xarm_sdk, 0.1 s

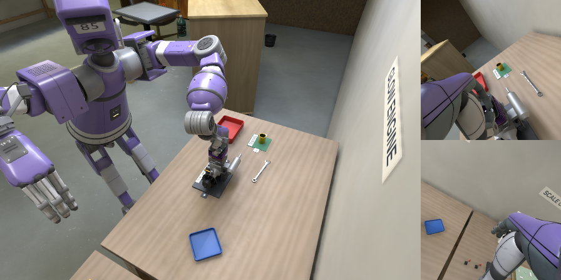R 446 -381 385, 0 0 -100, 100 0 0, 96, tips 15 -12 123, 21 106 124, 4 106 125, -13 107 122. L 508 94 158, 1 -1 -100, 17 -99 1, 0, tips 17 -36 106, 19 -56 108, 7 -45 63, -10 -43 56. Base. Camera 876 -425 796, -46 58 -68, 79 61 -1
right.set_servo_cartesian([446.5, -381.1, 385.1, 179.9, 0.0, 90.0])
right.set_gripper_position(850)
right.move_thumb(14.9, -12.0, 123.1)
right.move_index(21.1, 105.6, 124.2)
right.move_middle(3.9, 106.3, 125.3)
right.move_ring(-12.6, 106.7, 121.6)
left.set_servo_cartesian([508.5, 94.2, 157.9, 179.4, -0.4, 9.7])
left.set_gripper_position(0)
left.move_thumb(17.2, -35.8, 105.7)
left.move_index(19.2, -56.3, 108.4)
left.move_middle(6.8, -44.5, 62.9)
left.move_ring(-10.0, -42.7, 55.7)
base.move(0.0, 0.0, 0.0)

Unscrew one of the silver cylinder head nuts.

right.set_servo_cartesian([447.0, -381.1, 384.8, 179.9, 0.0, 90.0])
left.set_servo_cartesian([509.8, 93.8, 157.9, 179.4, -0.4, 2.7])
left.set_gripper_position(14)
left.move_thumb(17.2, -33.8, 105.7)
left.move_index(19.6, -57.0, 108.4)
left.move_middle(6.8, -44.5, 62.8)
left.move_ring(-9.9, -42.7, 55.6)
base.move(0.0, 0.2, 0.0)
